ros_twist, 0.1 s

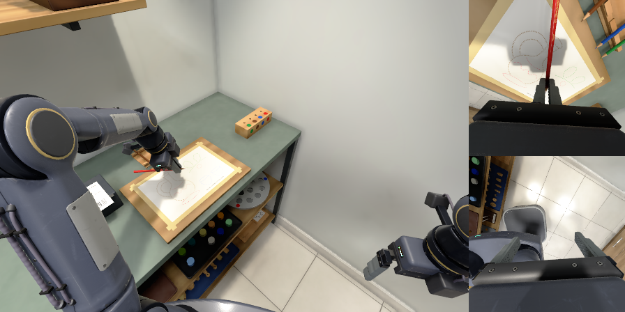R 241 -271 165, 0 0 -100, 0 -100 0, 110. L 492 303 79, 21 -19 -96, 96 24 17, 6. Base. Camera 51 16 627, 69 14 -71, 20 -98 0

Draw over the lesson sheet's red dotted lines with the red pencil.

right_twist: {linear: {x: 0.000, y: 0.000, z: 0.000}, angular: {x: 0.00, y: 0.00, z: 0.00}}
right_gripper: {position: 0.110}
left_twist: {linear: {x: -0.101, y: -0.155, z: -0.031}, angular: {x: -0.14, y: 0.22, z: 0.88}}
left_gripper: {position: 0.000}
cmd_vel: {linear: {x: 0.000, y: 0.000}, angular: {z: 0.00}}
